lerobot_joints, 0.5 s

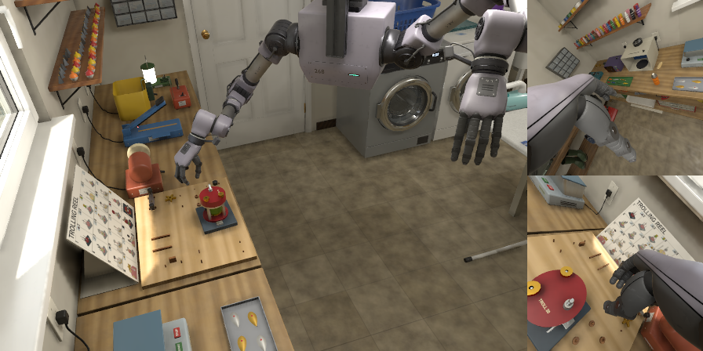R joints -16 40 118 13 -68 45, 411 -451 191, -1 0 -100, 92 -40 -1, 33, tips 15 23 124, 23 71 125, 5 71 125, -11 40 66, -27 38 59. L joints -23 142 75 -27 43 166, 592 425 635, 0 0 -100, -100 0 0, 96, tips 15 12 123, 26 -105 124, 5 -106 125, -16 -106 122, -40 -102 103. Torso joints 754. Base. Camera 1435 408 1127, -71 -38 -59, -43 90 -7
{"right_j1.pos": -16.4, "right_j2.pos": 40.2, "right_j3.pos": 117.9, "right_j4.pos": 13.3, "right_j5.pos": -68.3, "right_j6.pos": 45.1, "right_grip.pos": 34, "right_thumb_x.pos": 14.9, "right_thumb_y.pos": 22.9, "right_thumb_z.pos": 124.2, "right_index_x.pos": 22.6, "right_index_y.pos": 70.5, "right_index_z.pos": 125.4, "right_middle_x.pos": 5.0, "right_middle_y.pos": 70.9, "right_middle_z.pos": 125.2, "right_ring_x.pos": -11.3, "right_ring_y.pos": 40.4, "right_ring_z.pos": 65.7, "right_little_x.pos": -27.0, "right_little_y.pos": 37.6, "right_little_z.pos": 59.2, "left_j1.pos": -23.1, "left_j2.pos": 142.3, "left_j3.pos": 74.8, "left_j4.pos": -26.6, "left_j5.pos": 42.8, "left_j6.pos": 166.4, "left_grip.pos": 100, "left_thumb_x.pos": 15.0, "left_thumb_y.pos": 12.0, "left_thumb_z.pos": 123.1, "left_index_x.pos": 25.9, "left_index_y.pos": -105.4, "left_index_z.pos": 124.4, "left_middle_x.pos": 5.0, "left_middle_y.pos": -106.2, "left_middle_z.pos": 125.3, "left_ring_x.pos": -16.1, "left_ring_y.pos": -106.4, "left_ring_z.pos": 121.7, "left_little_x.pos": -39.7, "left_little_y.pos": -102.0, "left_little_z.pos": 103.2, "t1.pos": 753.8, "forward.pos": 0.0, "left.pos": 0.0, "turn_left.pos": 0.0}

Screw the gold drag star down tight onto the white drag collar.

{"right_j1.pos": -16.3, "right_j2.pos": 40.1, "right_j3.pos": 117.9, "right_j4.pos": 13.3, "right_j5.pos": -68.2, "right_j6.pos": 45.0, "right_grip.pos": 34, "right_thumb_x.pos": 14.3, "right_thumb_y.pos": 22.7, "right_thumb_z.pos": 124.3, "right_index_x.pos": 22.8, "right_index_y.pos": 70.5, "right_index_z.pos": 125.5, "right_middle_x.pos": 5.0, "right_middle_y.pos": 70.7, "right_middle_z.pos": 125.1, "right_ring_x.pos": -11.5, "right_ring_y.pos": 40.6, "right_ring_z.pos": 65.6, "right_little_x.pos": -27.3, "right_little_y.pos": 37.6, "right_little_z.pos": 58.8, "left_j1.pos": -23.1, "left_j2.pos": 142.3, "left_j3.pos": 74.7, "left_j4.pos": -26.6, "left_j5.pos": 42.9, "left_j6.pos": 166.3, "left_grip.pos": 100, "left_thumb_x.pos": 15.0, "left_thumb_y.pos": 11.9, "left_thumb_z.pos": 123.1, "left_index_x.pos": 25.9, "left_index_y.pos": -105.4, "left_index_z.pos": 124.4, "left_middle_x.pos": 5.0, "left_middle_y.pos": -106.2, "left_middle_z.pos": 125.3, "left_ring_x.pos": -16.1, "left_ring_y.pos": -106.3, "left_ring_z.pos": 121.7, "left_little_x.pos": -39.7, "left_little_y.pos": -102.0, "left_little_z.pos": 103.2, "t1.pos": 753.8, "forward.pos": -106.5, "left.pos": -89.6, "turn_left.pos": 6.7}
